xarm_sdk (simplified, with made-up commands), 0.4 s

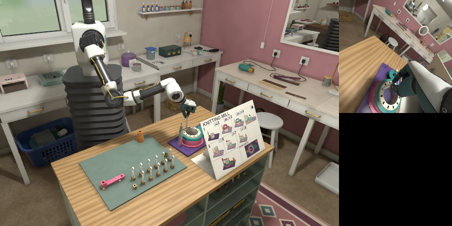R 516 -366 971, 6 2 -100, 86 50 6, 0, tips 15 39 124, 16 54 125, 7 45 62, -10 43 56, -22 42 50. Base. Camera 224 -1509 1672, 14 85 -51, 99 -15 2
arm.set_servo_cartesian([515.7, -366.0, 970.9, 176.5, 0.4, 120.3])
arm.set_gripper_position(0)
arm.move_thumb(15.2, 38.9, 124.4)
arm.move_index(16.2, 54.3, 125.4)
arm.move_middle(6.6, 45.2, 62.3)
arm.move_ring(-9.9, 43.2, 55.7)
arm.move_little(-22.1, 41.9, 50.5)
base.move(0.0, 0.0, 0.0)

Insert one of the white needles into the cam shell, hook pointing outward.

arm.set_servo_cartesian([516.4, -367.4, 969.3, 176.5, 0.5, 120.8])
arm.move_thumb(15.9, 47.8, 121.4)
arm.move_index(17.2, 46.5, 122.8)
arm.move_middle(6.6, 45.2, 62.1)
arm.move_ring(-10.0, 43.3, 55.7)
arm.move_little(-21.8, 42.0, 50.3)
